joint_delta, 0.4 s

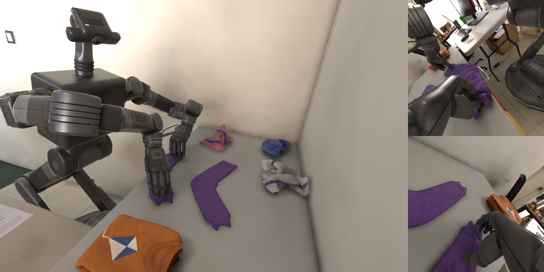R joints 112 11 -111 113 -111 100 -39, 449 -47 828, 5 -4 -100, 78 -63 7, 60, tips 15 10 125, 21 84 125, 4 85 125, -12 85 122, -28 87 109. L joints 34 59 -23 127 95 -83 -40, 344 201 816, 0 -1 -100, 0 100 -1, 0, tips 17 -48 121, 22 -59 126, 3 -54 125, -13 -50 122, -27 -52 109. Torso joints 188. Base. Camera 827 -562 1304, -38 83 -40, 89 45 9

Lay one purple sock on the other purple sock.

R489496491497489495507501t500500500i500499500m500500500r500500500l500500500 L499500499500498500500500t504470481i497525488m502510495r500500500l500500500 B500500500
